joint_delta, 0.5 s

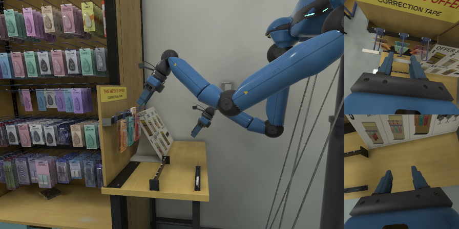R joints 22 -4 122 12 -85 161, 495 -332 128, 57 -1 -82, 0 -100 1, 52. L joints -26 49 82 -15 -99 -161, 714 -31 346, 58 0 -82, 0 -100 -1, 44. Torso joints 693. Base. Camera 456 785 410, 15 -98 -14, -99 -15 -2

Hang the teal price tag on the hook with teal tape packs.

L506506475508517503490 B500500500
